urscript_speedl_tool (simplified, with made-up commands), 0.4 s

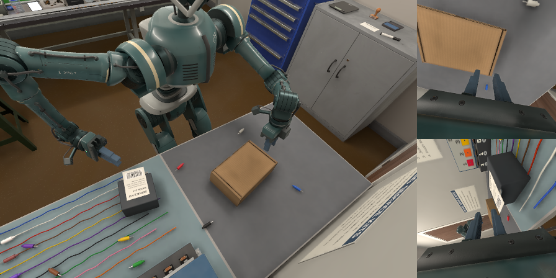R -264 690 406, 89 18 -43, -16 98 7, 22. L 289 649 480, 7 100 -7, 71 0 70, 30. Base. Camera 813, 7 79 60, 100 -9 0

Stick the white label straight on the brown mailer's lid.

right: speedl(in_tool([-0.002, 0.091, 0.035, 0.38, 0.05, 0.01]), a=5)
right: rq_move(204)
left: speedl(in_tool([0.000, 0.000, 0.000, 0.00, 0.00, 0.00]), a=5)
left: rq_move(185)
set_base([0.000, 0.000, 0.000])
